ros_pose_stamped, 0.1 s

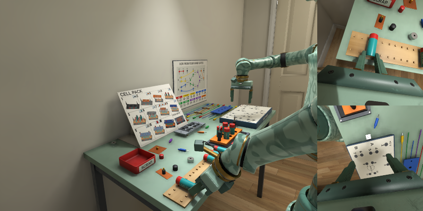R 422 -302 154, 0 0 -100, 99 -12 0, 92. L 407 413 23, 63 -9 -77, -12 -99 1, 25. Base. Camera 223 840 388, 57 -79 -22, -82 -57 -5
right_pose: {position: {x: 0.4216, y: -0.3017, z: 0.1544}, orientation: {x: 0.747, y: 0.665, z: 0.002, w: 0.002}}
right_gripper: {position: 0.0916}
left_pose: {position: {x: 0.4073, y: 0.4125, z: 0.0227}, orientation: {x: 0.939, y: -0.057, z: 0.338, w: 0.026}}
left_gripper: {position: 0.0247}
base: {forward: 0.0000, left: 0.0000, turn_left: 0.000}

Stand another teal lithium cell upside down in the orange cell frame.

right_pose: {position: {x: 0.4218, y: -0.3016, z: 0.1544}, orientation: {x: 0.747, y: 0.665, z: 0.002, w: 0.001}}
left_pose: {position: {x: 0.4074, y: 0.4126, z: 0.0278}, orientation: {x: 0.940, y: -0.057, z: 0.337, w: 0.026}}
left_gripper: {position: 0.0000}
